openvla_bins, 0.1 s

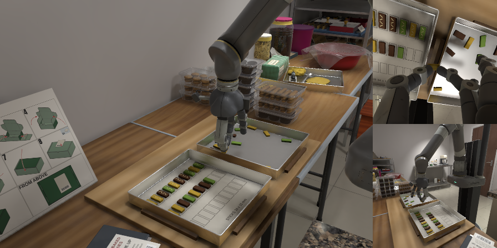R 117 54 1067, 3 88 48, 38 -45 81, 7, tips 0 -17 175, 30 96 176, 0 14 177, -30 96 176. Camera 608, -1 -90 -43

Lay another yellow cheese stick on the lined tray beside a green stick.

123 131 121 129 95 112 0 128 128 128 128 128 128 128 128 128 128 128 128
